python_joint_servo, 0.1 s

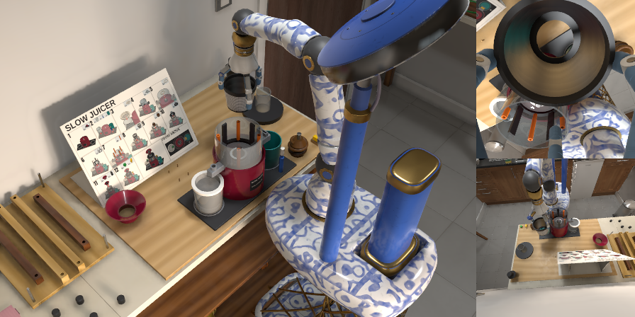R joints -12 9 -21 99 4 72 142, 468 -41 300, 1 1 -100, -88 -48 -1, 128, tips 0 -71 146, 57 35 147, -67 39 147. Torso joints 589. Base. Camera -516 971 1433, 49 -50 -72, -71 -71 0
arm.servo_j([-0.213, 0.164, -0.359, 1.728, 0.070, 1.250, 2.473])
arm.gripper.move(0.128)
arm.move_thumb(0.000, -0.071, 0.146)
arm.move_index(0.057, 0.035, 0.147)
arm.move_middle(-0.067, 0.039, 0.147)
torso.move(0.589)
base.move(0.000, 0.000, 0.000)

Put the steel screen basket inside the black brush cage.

arm.servo_j([-0.261, 0.078, -0.332, 1.693, 0.028, 1.371, 2.526])
arm.gripper.move(0.113)
arm.move_thumb(0.000, -0.066, 0.147)
arm.move_index(0.052, 0.029, 0.148)
